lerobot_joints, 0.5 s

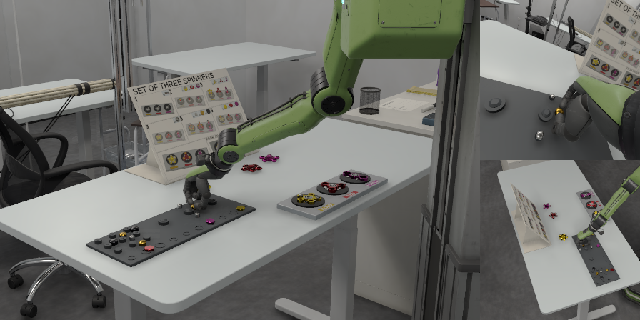R joints 1 28 57 -31 65, 432 -470 8, 14 10 -98, 56 -83 0, 4, tips 18 32 106, 18 60 107, 7 43 73, -10 41 65. Torso joints 907. Camera 283 1114 668, 2 -95 -32, -100 -2 0
{"j1.pos": 1.4, "j2.pos": 27.8, "j3.pos": 57.2, "j4.pos": -31.4, "j5.pos": 65.3, "grip.pos": 5, "thumb_x.pos": 17.7, "thumb_y.pos": 32.0, "thumb_z.pos": 105.8, "index_x.pos": 18.4, "index_y.pos": 59.7, "index_z.pos": 107.3, "middle_x.pos": 6.7, "middle_y.pos": 43.2, "middle_z.pos": 72.7, "ring_x.pos": -9.9, "ring_y.pos": 40.5, "ring_z.pos": 65.0, "t1.pos": 907.0}

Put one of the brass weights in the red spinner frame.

{"j1.pos": 0.3, "j2.pos": 28.3, "j3.pos": 59.9, "j4.pos": -33.1, "j5.pos": 66.0, "grip.pos": 0, "thumb_x.pos": 17.7, "thumb_y.pos": 35.0, "thumb_z.pos": 104.8, "index_x.pos": 18.4, "index_y.pos": 55.8, "index_z.pos": 106.4, "middle_x.pos": 6.7, "middle_y.pos": 43.8, "middle_z.pos": 67.3, "ring_x.pos": -9.9, "ring_y.pos": 40.5, "ring_z.pos": 60.8, "t1.pos": 907.0}
